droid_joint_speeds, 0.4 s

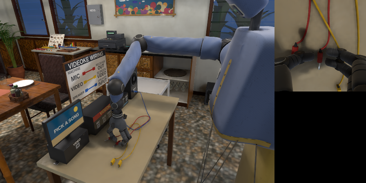R joints 94 12 -113 101 -65 -2 19, 687 87 8, 2 5 -100, -93 36 0, 27, tips 0 -26 158, 15 23 160, -15 24 160. Torso joints 681. Base. Camera 351 916 747, 22 -88 -42, -97 -23 -3

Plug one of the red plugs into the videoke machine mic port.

[-0.03, 0.00, -0.01, -0.02, 0.01, -0.03, -0.01, 0.84, 0.000, 0.005, 0.003, 0.000, 0.003, 0.003, 0.000, 0.002, 0.002, 0.000, 0.000, 0.000, 0.000]
